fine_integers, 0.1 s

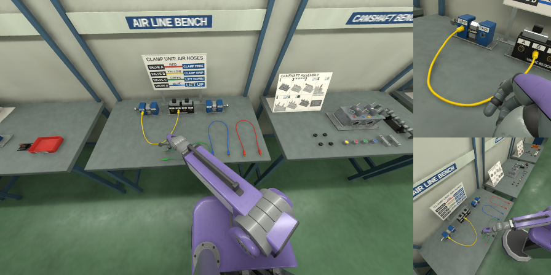R 510 406 75, -5 44 -89, 99 12 0, 13, tips 17 25 104, 18 71 105, 6 36 87, -8 32 78, -18 32 70. Base. Camera 25 166 855, 57 -3 -82, -5 -100 0
51014,40627,7467,-18318,-20672,-4314,1294,1747,2532,10428,1757,7053,10543,613,3599,8671,-825,3153,7764,-1824,3230,6989,0,0,0

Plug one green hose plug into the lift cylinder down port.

51055,40628,7444,-18327,-20674,-4285,1283,1698,2491,10400,1698,7018,10493,584,3599,8689,-824,3128,7674,-1808,3248,7038,-854,-2259,-16
